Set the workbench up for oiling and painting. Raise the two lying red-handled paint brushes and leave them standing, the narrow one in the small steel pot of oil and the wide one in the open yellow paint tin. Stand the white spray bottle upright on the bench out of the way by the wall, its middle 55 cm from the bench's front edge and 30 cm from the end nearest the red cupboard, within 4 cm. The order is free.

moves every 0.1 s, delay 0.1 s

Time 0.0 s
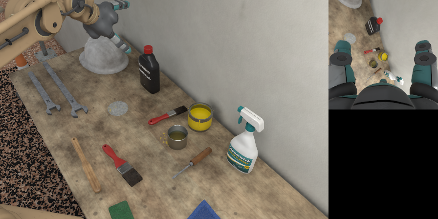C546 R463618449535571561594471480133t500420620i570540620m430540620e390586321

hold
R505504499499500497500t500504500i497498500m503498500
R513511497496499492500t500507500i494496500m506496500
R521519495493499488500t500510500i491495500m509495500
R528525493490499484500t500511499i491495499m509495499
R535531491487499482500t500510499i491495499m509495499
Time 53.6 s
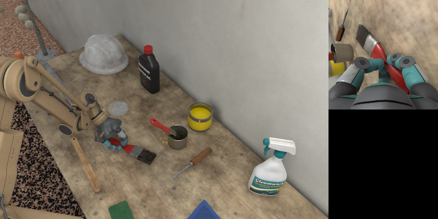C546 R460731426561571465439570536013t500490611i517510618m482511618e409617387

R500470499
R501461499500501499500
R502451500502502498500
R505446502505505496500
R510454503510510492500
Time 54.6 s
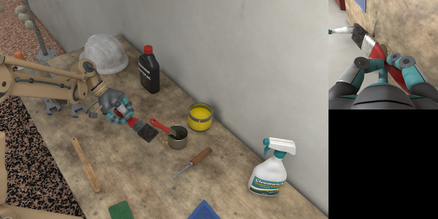C546 R468694430565568467468564570013t500490611i517510618m482511618e405599366

R517479508520516487500
R518479508520515487500
R519481507521515488500
R519482508522515489500
R519484509522515489500
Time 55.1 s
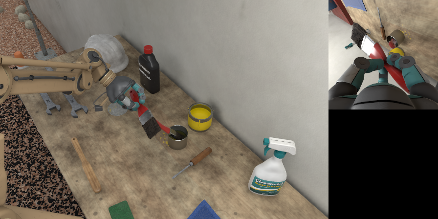C546 R478683434572564471506535593013t500490611i517510618m482511618e406598364

R519485509522514489500
R520487510522513489500
R521489511523513489500
R522490511523514490500
R522492511523513491500
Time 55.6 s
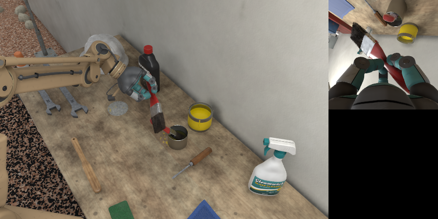C546 R489676439577559477535490593013t500490611i517510618m482511618e409598364

R522494512524512491500
R522496513525512491500
R523497513525512491500
R524499514525511492500
R524501514525510493500
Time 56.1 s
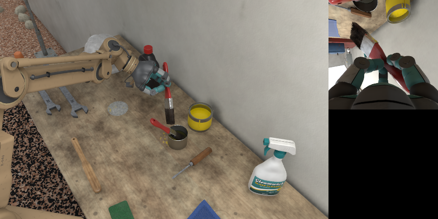C546 R501673446582554484550445567013t500490611i517510618m482511618e413601367

R524501514526510493500
R523501514526509493500
R523501514525509494500
R522501512522508496500
R520502511519506497500
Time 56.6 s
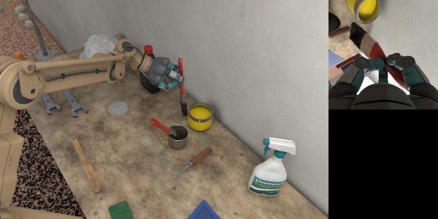C546 R515673454587549492550416523013t500490611i517510618m482511618e419607372

R520506508515504497500
R520510505511503498500
R517511502506502499500
R512509500
R506505499501500499500
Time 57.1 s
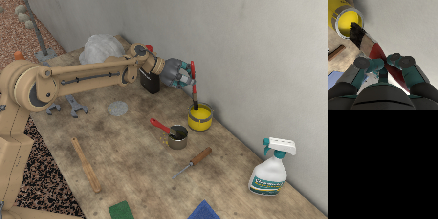C546 R526677458588547497547412497013t500490611i517510618m482511618e425612376

hold
R500500500
hold
hold
hold
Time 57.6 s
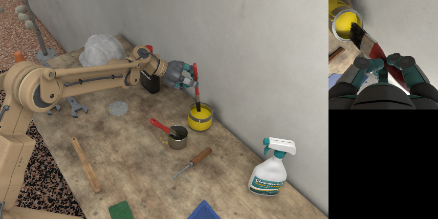C546 R528679458589546497546411496013t500490611i517510618m482511618e426613376

hold
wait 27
R498505500500500497500
R496511500500500494500
R494517500500500491500
R493521500500500489500
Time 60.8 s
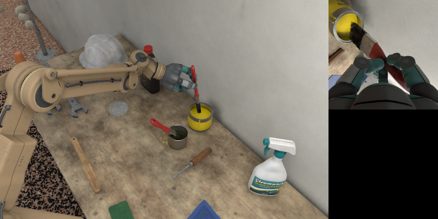C546 R526682458591541497541409496013t500491611i517510618m482511618e426615378

R494525500500500488500
R494527501501500488500
R495528500500500488500
R497529500500500489500
R498527500500500490500
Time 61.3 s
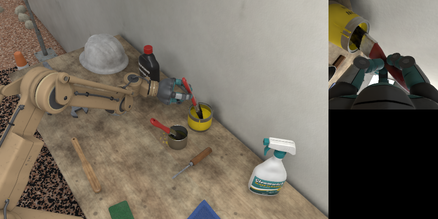C546 R523697458598519498519402497013t500491611i517510618m482511618e428625386

R498523500500500492500
R498517499500500494500
R499511499500500496500
R500506500500500498500
hold
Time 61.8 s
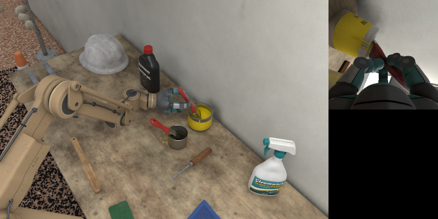C546 R523707458600507498507400497013t500491611i517510618m482511618e431636393

R500500500
hold
hold
hold
hold
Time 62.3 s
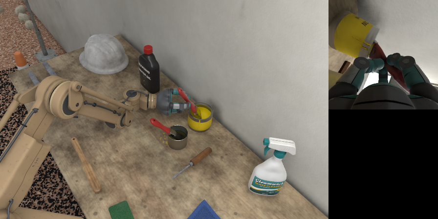C546 R523707458600506498506400497013t500491611i517510618m482511618e431637393

hold
hold
hold
hold
hold
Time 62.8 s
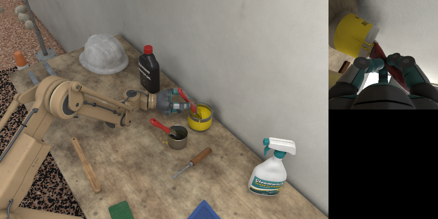C546 R523707458600506498506400497013t500491611i517510618m482511618e431637393

hold
hold
hold
hold
hold
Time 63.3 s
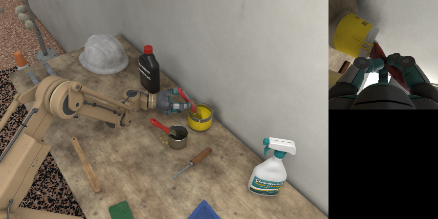C546 R523707458600506498506400497013t500491611i517510618m482511618e431637393

hold
hold
hold
hold
hold
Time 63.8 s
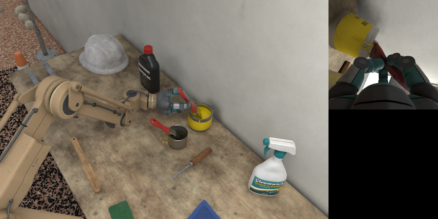C546 R523707458600506498506400497013t500491611i517510618m482511618e431637393

hold
hold
hold
hold
hold
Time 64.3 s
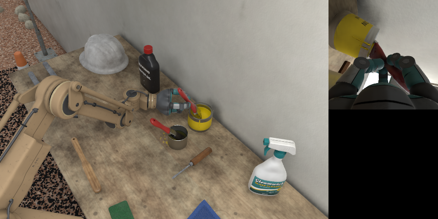C546 R523707458600506498506400497013t500491611i517510618m482511618e431637393

hold
Ri482490484m517490485
Rt500493503i490494491m510494491
Rt500481507i504502499m497502499
Rt500478507i513508501m488507501
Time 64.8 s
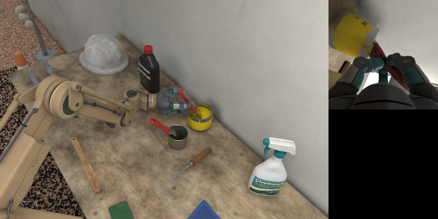C546 R523707458600506498506400497016t500488612i517510618m481511618e431637393

Rt500482505i515509502m487508502
Rt500487503i514508502m488507502
Ri507504501m494504501
Ri502501500m498501500
R500500500
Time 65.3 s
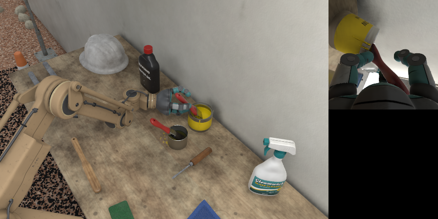C546 R523707458600506498506400497051t500465619i532518619m468518620e431637393

R497500500t500497501
R494500500
R491500500t500499500
R489500500
R489499500
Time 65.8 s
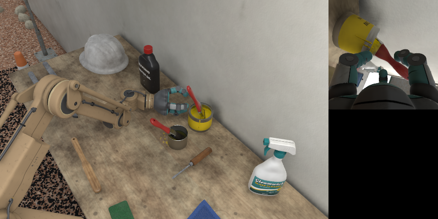C546 R520707458600506498506400497053t500463620i532518619m468518619e430637393

R489498500
R484496500499501503500
R479492500499501507500
R473486500499501511500
R470482501499501514500
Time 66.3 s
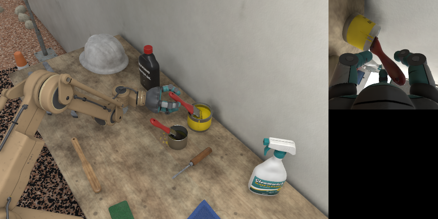C546 R511705459599514497513401498052t500463620i532518619m468518619e425632393

R472479501499501516500
R476478501499500517500
R482478500500500516500
R487480500501500513500
R490483500500500511500
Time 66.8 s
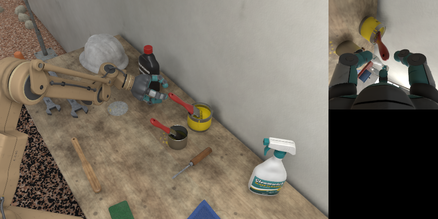C546 R498694459591542496542409498052t500463620i532518619m468518619e416615383

R492486500500500510500
R494489500501500508500
R496492500500500505500
R498495500500500502500
hold
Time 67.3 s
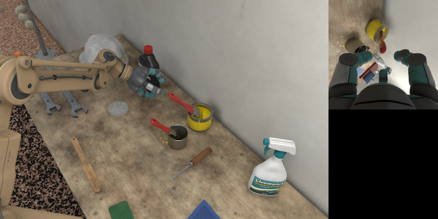C546 R494688459584554496554416498052t500463620i532518619m468518619e413608377

hold
hold
hold
R505505499
R511511499
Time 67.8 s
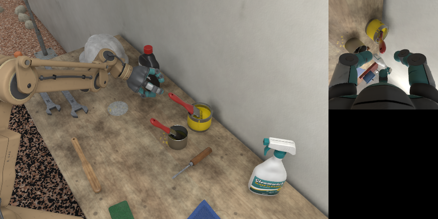C546 R494688459584554496554416498052t500463620i532518619m468518619e413608376

R516516499500501499500
R518518499
R518518499
R518518498
R517516498
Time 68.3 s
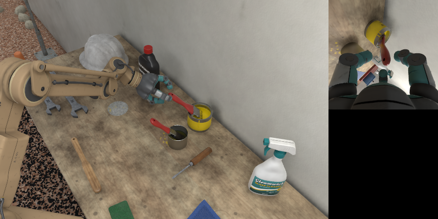C546 R503697459584554495553416497052t500463620i532518619m468518619e418613380

R514513499500500499500
R510509499
R507506499
R504503500
hold
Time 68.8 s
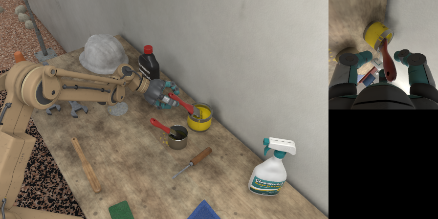C546 R509703458585553495553415497052t500463620i532518619m468518619e422618383

R500500500
hold
hold
hold
Rt500503500i498499500m503498500
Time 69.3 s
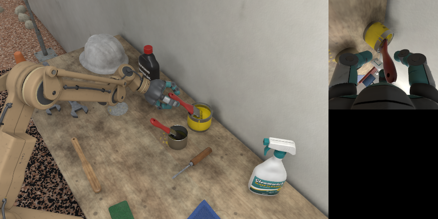C546 R510703458585553495553415497052t500463620i532518619m468518619e423618383

Rt500507500i495497500m506497500
Rt500510500i492495500m508495500
Rt500511500i490494500m510494500
Rt500512500i490494500m511494501
Rt500506500i489494503m511494503
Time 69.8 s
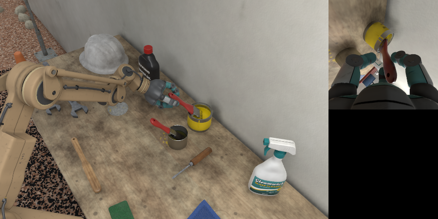C546 R510703458585553495553415497034t500474620i525514620m476514620e423618383

Rt500506499i498499501m503498501
Rt500501499i495497496m506496495
Rt500504497i491495491m511494490
Rt500506496i487492489m514492488
Rt500506496i486492490m515492489
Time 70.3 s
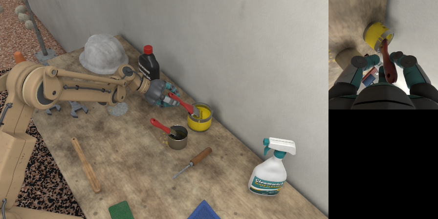C546 R510703459585553495553415497026t500481618i523513621m478513622e423618383

Rt500507495i482490487m518490486
Rt500507495i480489484m520488483
Ri479488483m521488482
Ri479488483m521488482
Ri479488483m522488482
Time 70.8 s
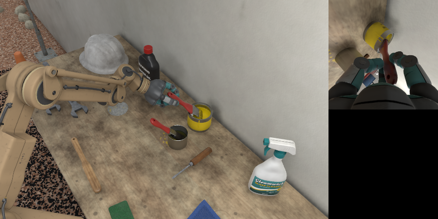C546 R510703458585553495553415497019t500490612i522513620m479512620e423618383

hold
hold
hold
Rm521488482
hold
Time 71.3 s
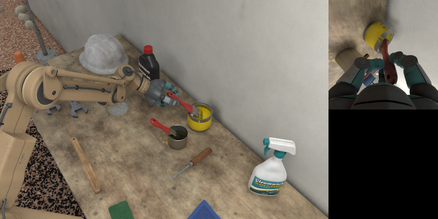C546 R510703459585553495553415497018t500491611i522513620m479512620e423618383

hold
hold
hold
hold
hold
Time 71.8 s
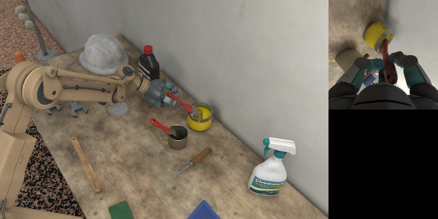C546 R510703459585553495553415497018t500491611i522513620m479512620e423618383

hold
hold
hold
hold
hold
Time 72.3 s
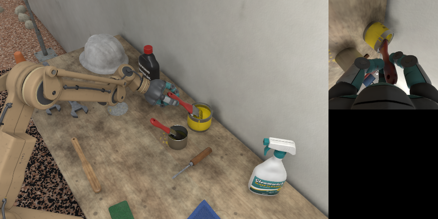C546 R510703459585553495553415497018t500491611i522513620m479512620e423618383

hold
hold
hold
hold
hold
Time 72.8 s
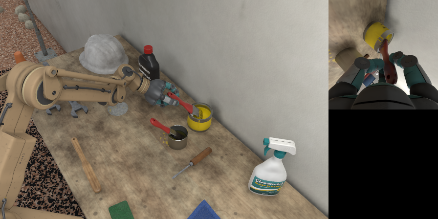C546 R510703459585553495553415497018t500491611i522513620m479512620e423618383

hold
hold
hold
hold
hold
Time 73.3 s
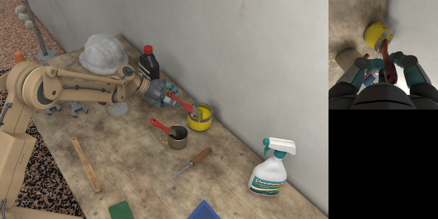C546 R510703459585553495553415497018t500491611i522513620m479512620e423618383

hold
hold
hold
hold
hold
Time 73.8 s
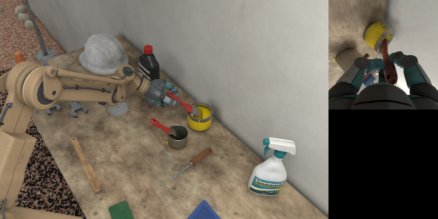C546 R510703459585553495553415497018t500491611i522513620m479512620e423618383

hold
hold
hold
hold
hold
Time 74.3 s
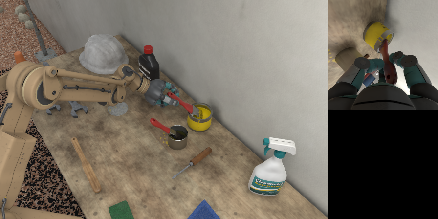C546 R510703459585553495553415497018t500491611i522513620m479512620e423618383

hold
hold
hold
hold
hold
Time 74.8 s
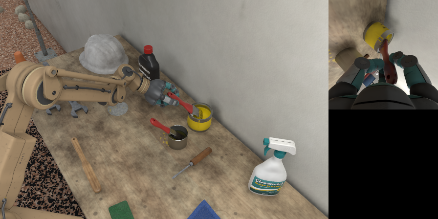C546 R510703459585553495553415497018t500491611i522513620m479512620e423618383

R501498500500500502500
R502497500500500504500
R504497499500500505500
R505498500500500505500
R505501500
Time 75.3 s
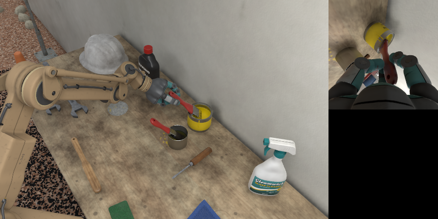C546 R511702459582557495557418497018t500491611i522513620m479512620e423618382

R503504499500500500500
R502505499500500498500
R501504500500500498500
R500503500
hold
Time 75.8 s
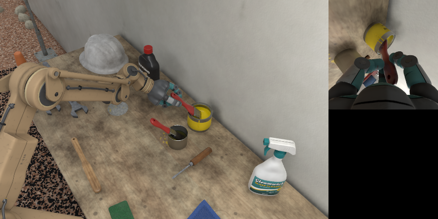C546 R512704459582557495557418497018t500491611i522513620m479512620e424619383

hold
hold
hold
hold
hold
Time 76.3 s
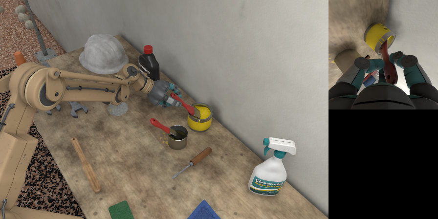C546 R512705458582557495557418497018t500491611i522513620m479512620e424619383

hold
hold
hold
hold
hold
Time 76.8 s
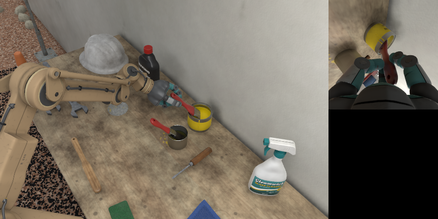C546 R512705458582557495557418497018t500491611i522513620m479512620e424619383

hold
hold
hold
hold
hold
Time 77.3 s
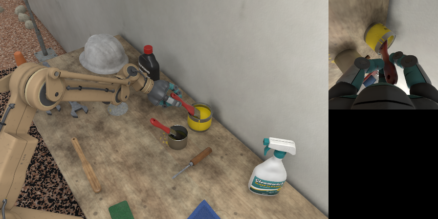C546 R512705458582557495557418497018t500491611i522513620m479512620e424619383

hold
hold
hold
hold
hold
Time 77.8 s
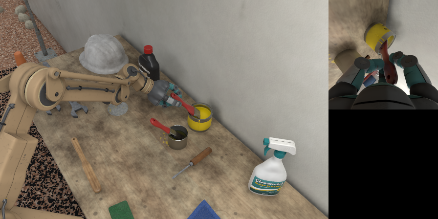C546 R512705458582557495557418497018t500491611i522513620m479512620e424619383

hold
hold
hold
hold
hold
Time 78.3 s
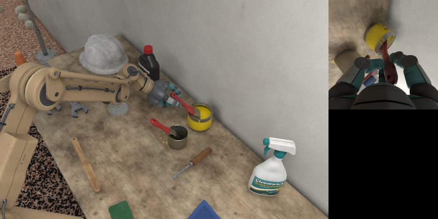C546 R512705458582557495557418497018t500491611i522513620m479512620e424619383

hold
hold
hold
hold
hold
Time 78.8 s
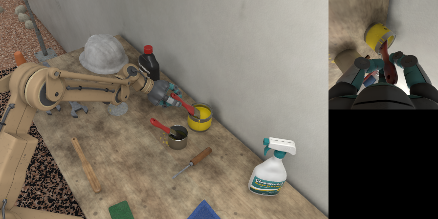C546 R512705458582557495557418497018t500491611i522513620m479512620e424619383

Rt500493503i486492489m514492489
Rt500481507i500500497m499500497
Rt500474507i510506499m489506499
Rt500479505i511506500m487507500
Rt500485502i512507500m487507500
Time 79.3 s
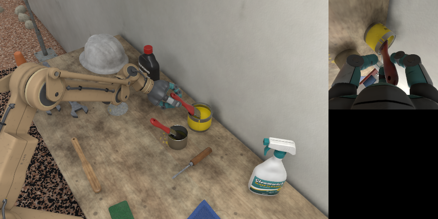C546 R512705458582557495557418497037t500472618i526515619m475515619e424619383

Rt500493501i506504500m493504500
Ri502501500m498501500
hold
R499499500
R498499500
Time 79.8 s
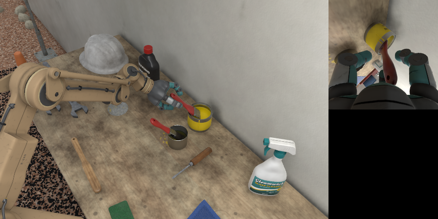C546 R512705458582557495557418497056t500462619i534519619m467519619e424619383

hold
R497498499
R493495500
R488491500
R482486500500500499500
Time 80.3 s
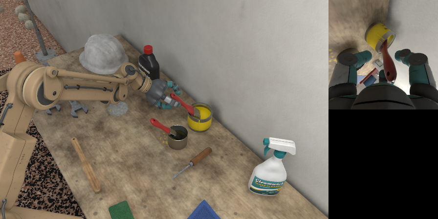C546 R510703459582557495557418497055t500462619i533519619m467519619e423618383

R477482501
R475480501
R476481501500500499500
R479483501
R482485501500500499500
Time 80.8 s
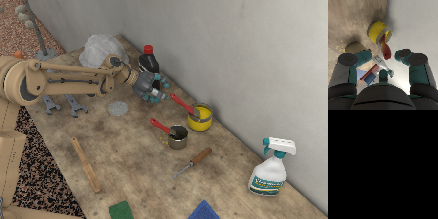C546 R497694459583556496555417497055t500462619i533519619m467519619e416611379

R486489500
R490492500
R494495500
hold
hold
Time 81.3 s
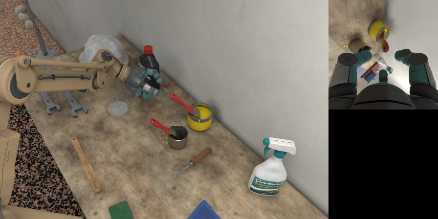C546 R491689460583555496555416497055t500462619i533519619m467519619e412608377

hold
hold
hold
hold
hold
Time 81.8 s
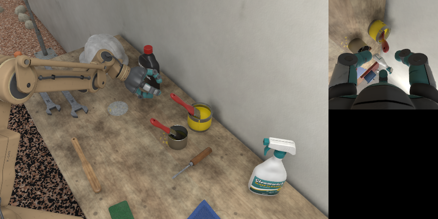C546 R491689460583555495555416497055t500462619i533519619m467519619e412608377

hold
hold
hold
hold
hold
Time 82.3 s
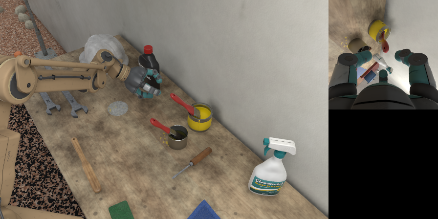C546 R491689460583555495555416497055t500462619i533519619m467519619e412608377

hold
hold
hold
hold
